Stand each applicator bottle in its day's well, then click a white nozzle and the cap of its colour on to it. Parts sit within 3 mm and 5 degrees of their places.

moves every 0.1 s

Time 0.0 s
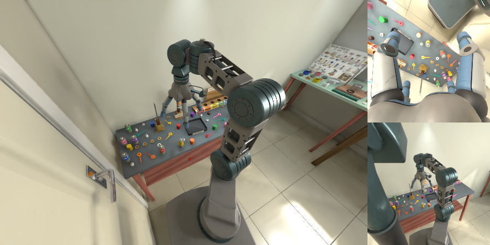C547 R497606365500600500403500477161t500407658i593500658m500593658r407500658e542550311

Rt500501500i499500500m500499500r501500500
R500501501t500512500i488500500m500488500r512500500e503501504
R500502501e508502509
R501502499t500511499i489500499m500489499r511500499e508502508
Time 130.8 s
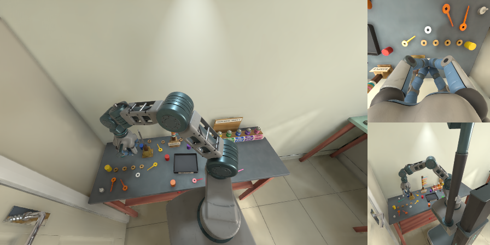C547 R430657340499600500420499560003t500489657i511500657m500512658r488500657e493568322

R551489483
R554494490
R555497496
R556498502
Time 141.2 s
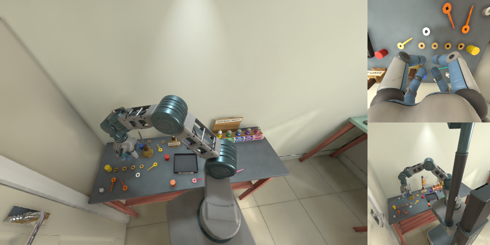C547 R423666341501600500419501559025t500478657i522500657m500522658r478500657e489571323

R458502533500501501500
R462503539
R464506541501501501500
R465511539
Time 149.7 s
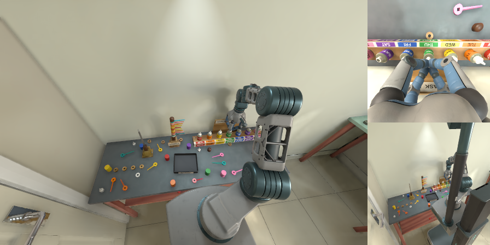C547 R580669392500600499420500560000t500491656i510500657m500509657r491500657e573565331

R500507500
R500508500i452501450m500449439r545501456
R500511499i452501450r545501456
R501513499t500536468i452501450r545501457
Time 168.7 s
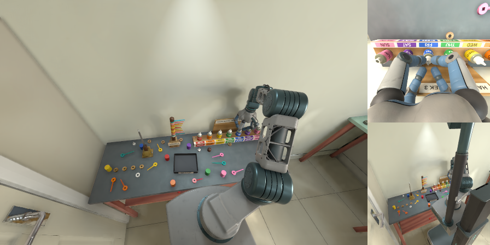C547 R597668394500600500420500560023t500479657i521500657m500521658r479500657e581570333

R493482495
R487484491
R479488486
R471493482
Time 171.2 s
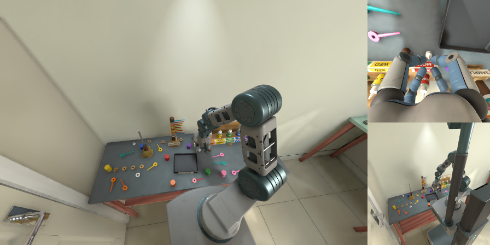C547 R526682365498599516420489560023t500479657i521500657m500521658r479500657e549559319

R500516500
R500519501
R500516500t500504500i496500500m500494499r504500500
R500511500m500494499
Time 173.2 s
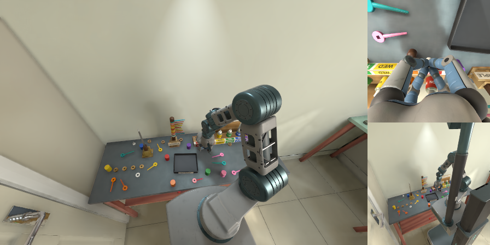C547 R533684367498599516420489559002t500490657i511500657m500510657r490500657e552560321

R543477513498500500500t500510494i484500491m500483490r516500491
R547476514498500500500t500511494i483500490m500482489r517500490
R548475516497500499500t500512493i482500489m500481488r518500489
R548474516497500499500i480500488m500480487r519500488
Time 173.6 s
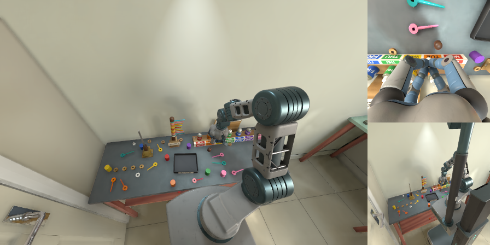C547 R552674373498599513420491560001t500490657i511500657m500510657r491500657e563557316

R548474518497500499500t500513492i479500487m500479486r520500487
R548475518496500499500t500514492m501478486r521500487e520505500
R548477519496500499500i477500486r522500486e519507504
R549479519497500499500t500515491i476500485m501476485r523500485e517506510
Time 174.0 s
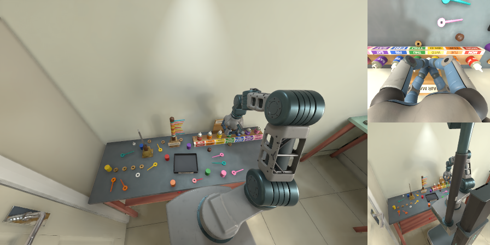C547 R573663381499600507420495560001t500490657i511500657m500510657r491500657e572558316

R549482520497500499500t500516491i475500484m501475484r524500484e516507514
R550484520497500499500t500517490i474500483m501474483r525500483
R551486519497500499500t500517489i473500481m501473481r526500482
R551488519497500499500
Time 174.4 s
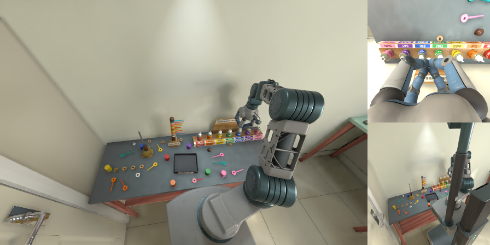C547 R595656389499600502420498560001t500490657i511500657m500510657r491500657e579563323

R547492518t500519488i472500480m501471480r527500480
R542498516499501499500i471500479m501470479r528500480
R532505512t500520487i470500477m501469477r529500478
R522512509t500521487i469500477r530500478
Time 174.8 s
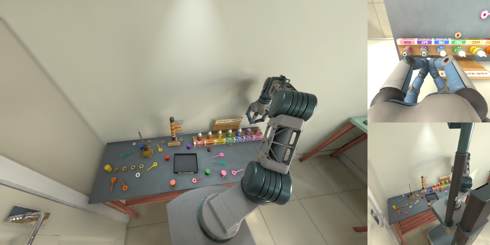C547 R613655396500600500420500560001t500490656i511500657m500510657r491500656e586570331

R511513505t500521486i468500476m501468476r531500477
R504510501t500522485i467500474m501467474r532500475
R500505500i466500473m501466473r533500474
R499502500500500500500t500523484i465500472m501465472r534500473
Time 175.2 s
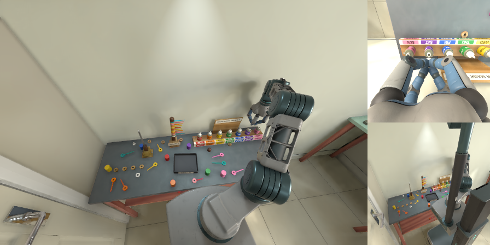C547 R616659397500600500420500560000t500490656i511500657m500510657r491500656e588572334

Rt500524483m501464471r534500472
Ri464500470m501463470r535500471
Rt500525482i463500469m501463469r536500470
Rt500526482i462500468m501462468r537500469
Rt500526481i461500467m501461467r538500468
Rt500527481i460500466m501460466r538500467
R500501500t500527480i460500465m501459465r539500466
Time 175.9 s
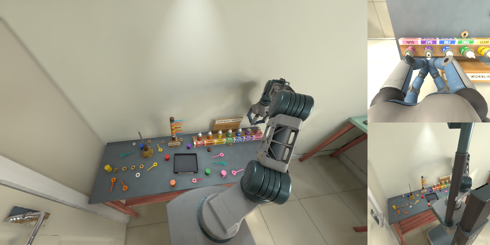C547 R615659397500600500420500560000t500490656i511500657m500510657r491500656e588572334

R500508500t500528479i459500463m501459463r540500464
R501516500t500529479m501458462
R501520500t500529478i458500461m501457461r541500462
R500520500t500530477i457500460m501457459r542500461
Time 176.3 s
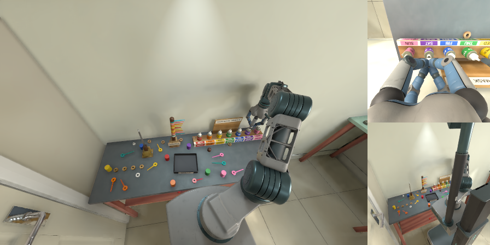C547 R616665397500600500420500560000t500490656i511500657m500510657r491500656e589574335

R500514500i456500459m501456459r543500460
R500509500t500531476i456500458m501455457r543500459
R500508500t500531475i455500456m501455456r544500457
R500508500t500532474i454500455m501454454r544500456
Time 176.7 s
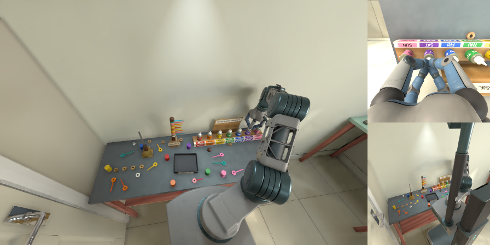C547 R616670397500600500420500560000t500490656i511500657m500510657r491500656e589576336

R499509500e502506500
R499513499t500533473i453500452m501453452r546500454
R500514500i453500451m501453451r546500453
R500517500t500534471m500452450r547500450
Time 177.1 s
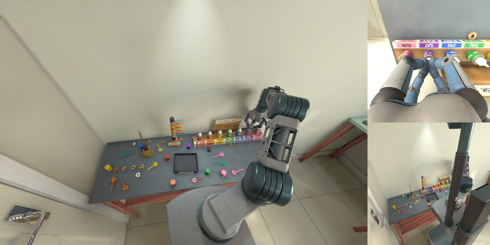C547 R616672398500600500420500560000t500490656i511500657m500510657r491500656e590577337

R500515500t500535471i452500450m500452449r547500449
R500513500
R500508500
R500502500
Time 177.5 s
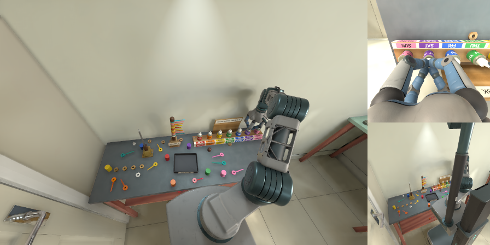C547 R616672397500600500420500560000t500490656i511500657m500510657r491500656e590577337

R500496500
R500492500
R500491500
R500494500
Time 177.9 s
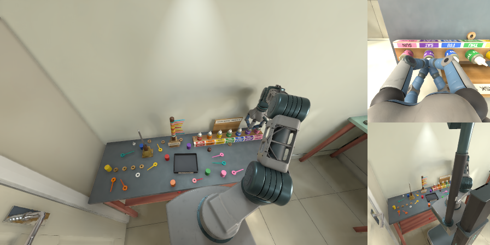C547 R616670397500600500420500560000t500490656i511500657m500510657r491500656e590576336

hold
hold
hold
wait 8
R499504500
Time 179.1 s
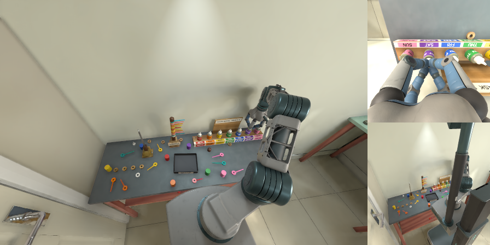C547 R616669397500600500420500560000t500490656i511500657m500510657r491500656e590576336

R499509500t500528479i460500465m500459464r540500464
R500508500t500510494i484500490m500484490r516500490
R500505500t500499500i501500500m500501500r499500500
Rt500497500i503500500m500503500r497500500
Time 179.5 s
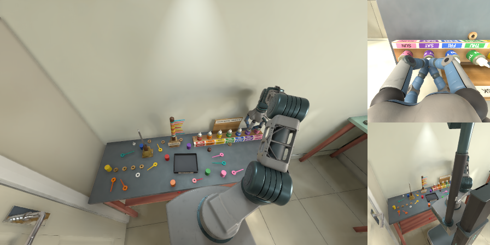C547 R616672397500600500420500560003t500489657i512500657m500511657r490500657e590577337

Rt500495500i505500500m500505500r495500500
Rt500490500i509500500m500510500r489500500
Ri510500500
Rt500495501i506500501r494500501
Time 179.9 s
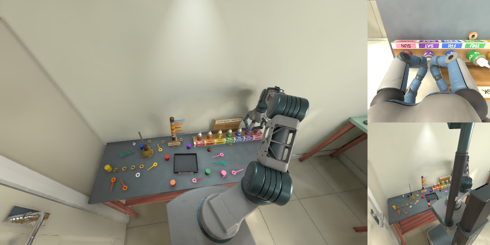C547 R616672397500600500420500560022t500479657i521500657m500520657r480500657e590577337

Rt500499501i502500501m500502501
Ri499500500
hold
R500499500i499500500
R500496500
R500491500
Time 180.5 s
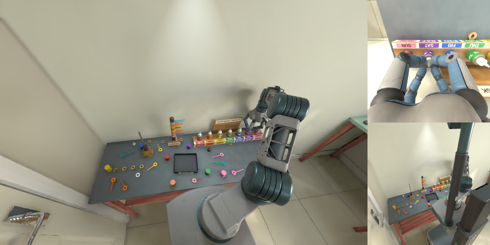C547 R616671397500600500420500560023t500479658i521500658m500521658r479500658e590577336

R499483499
R497476498
R491471494
R484472488501499500500
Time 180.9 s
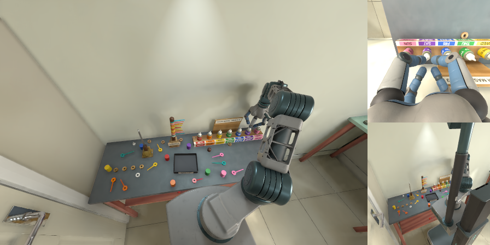C547 R613661395500600500420500560023t500479658i521500658m500521658r479500658e588572333

R473479481
R465488475501499501500
R458496473
R454500472501499501500e483482471
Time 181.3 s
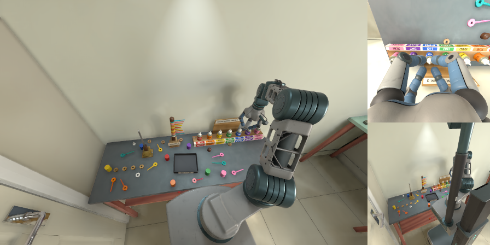C547 R597656385500600502419498559023t500479658i521500658m500521658r479500658e581562321

R451501474501498501500e484486472
R451501475501498501500
R451500476501498501500
R450500476501498501500
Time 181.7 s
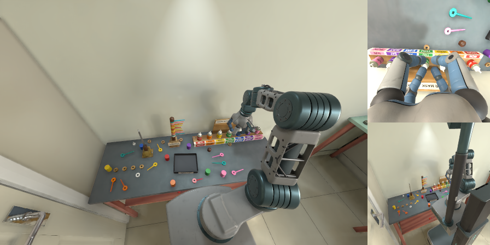C547 R576657374499600505418497557023t500479658i521500658m500521658r479500658e574556310

R450500476501498501500
R451500476501497501500
R451500477501497501500
R450500477501498501500
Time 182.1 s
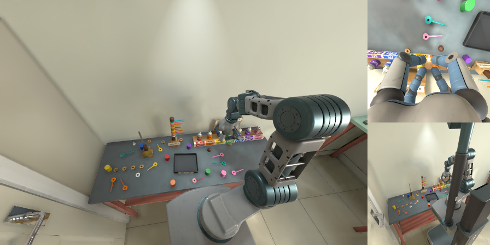C547 R555657364499600507416495554023t500479658i521500658m500521658r479500658e568552301

R450500477501498501500
R450499477501498501500
R450499478501498502500
R450499478501498502500
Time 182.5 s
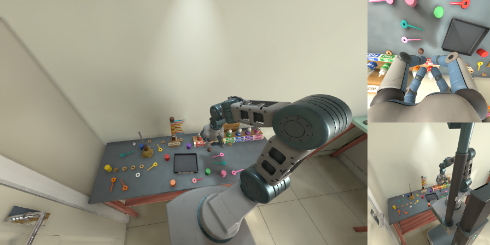C547 R533656354497599510415492551023t500479658i521500658m500521658r479500658e564550296

R450500477501498501500
R450500477502498501500
R450500478
R450499478501499501500
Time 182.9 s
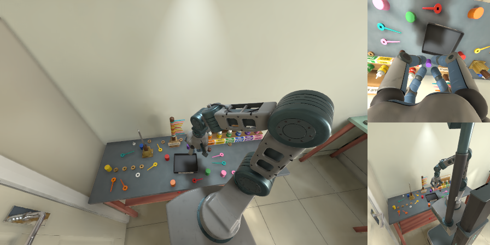C547 R512656344496599512414491549023t500479658i521500658m500521658r479500658e560550298

R449499478501499501500e480502509
R449499479502500502500
R450500480
R448500482501500501500
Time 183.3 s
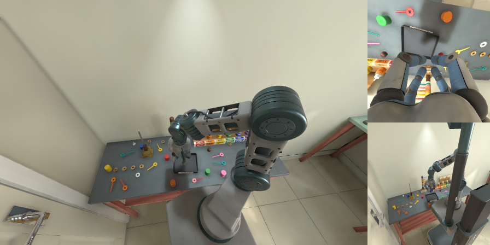C547 R490656335495599514414488549023t500479658i521500658m500521658r479500658e550551302

R447500483502501501500
R448499483
R448499486502501501500
R447500488502501501500
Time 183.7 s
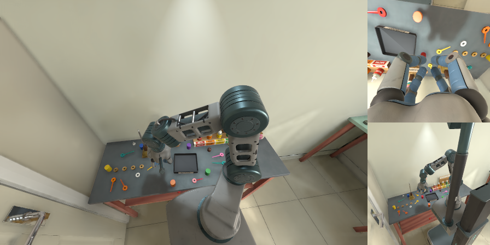C547 R468656329495598517415487550023t500479658i521500658m500521658r479500658e533553306

R446500491502502502500
R446500494e456514502
R446500500501502501500e455515503
R446501506502502501500e455518503
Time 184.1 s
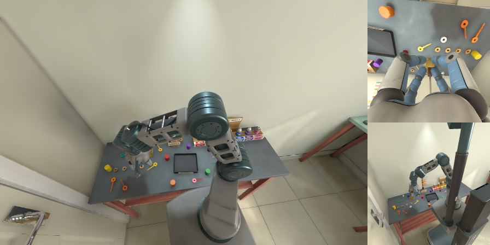C547 R444656327494598519416485553023t500479658i521500658m500521658r479500658e514559308

R448501514502502501500e456517506
R453501523502502501500
R460501535502502502500
R469501543502502502500
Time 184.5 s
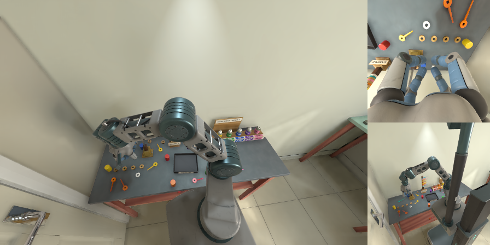C547 R425656339494597522418483555023t500479658i521500658m500521658r479500658e496566312

R477502549502502501500
R481505552502502501500
R483510552
R485515550502501501500
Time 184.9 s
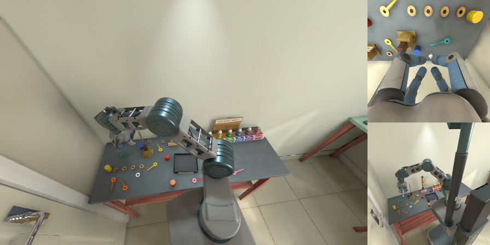C547 R416659360494597523420482557023t500479658i521500658m500521658r479500658e485572320

R486522546e479525522
R488528539501501501500e481527521
R492531528e487524516
R495531518
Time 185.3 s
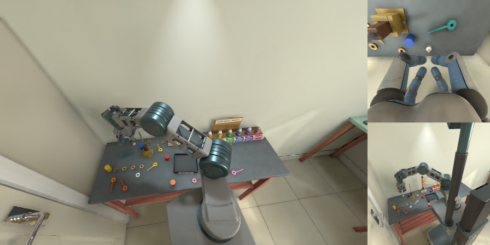C547 R412671374494597524421481558023t500479658i521500658m500521658r479500658e476583329

R497528509
R499524505
R501518502
R501512501
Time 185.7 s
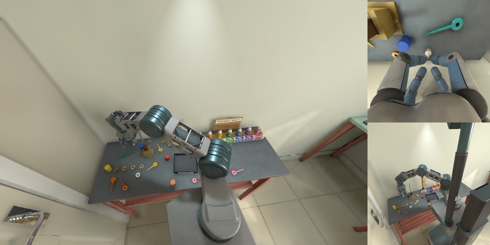C547 R411681376494597524421481558023t500479658i521500658m500521658r479500658e474589331

hold
R501502500
hold
hold
hold
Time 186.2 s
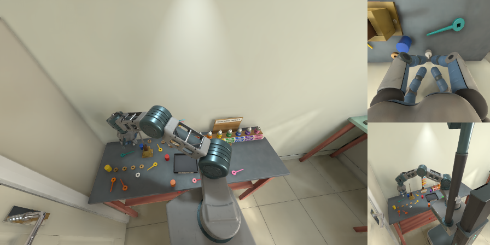C547 R411682376494597525421480558023t500479658i521500658m500521658r479500658e474589331

R500508500
R500517500
R500520501
R500516501t500505500i495500500m500494500r505500500
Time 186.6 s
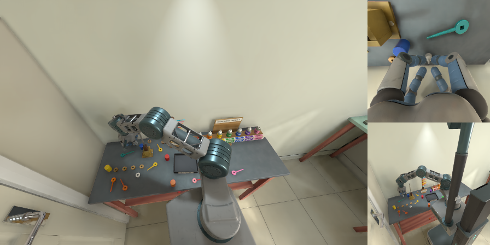C547 R411687377494597525421480558023t500479658i521500658m500521658r479500658e473592332

R500511500
R500506499500500500500t500505500i495500500m500494500r506500500
Rt500505500i494500500m500494500r506500500
R500500500t500505500i495500500m500494500r506500500
